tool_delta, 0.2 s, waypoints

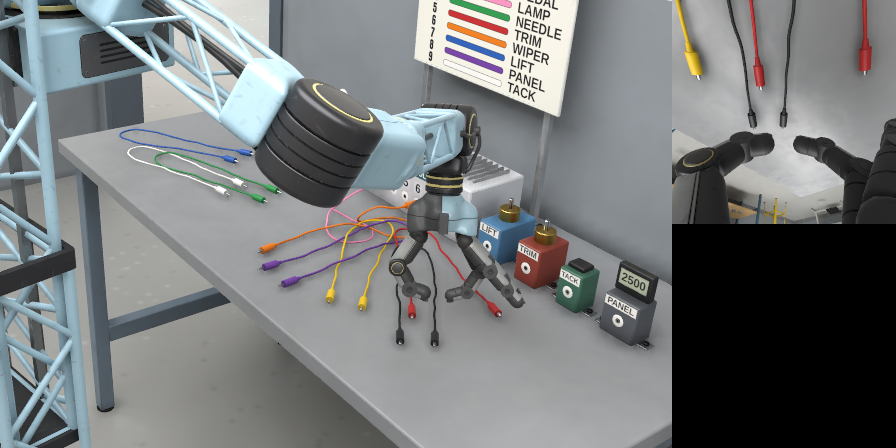R 202 793 1313, 1 96 -27, 100 -3 -8, 22, tips 0 -24 158, 30 125 157, 0 21 160, -30 125 157. Camera 866, 2 45 89, 100 -4 0

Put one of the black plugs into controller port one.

R501500512502499507501t500500500i500500500m500500500r500500500
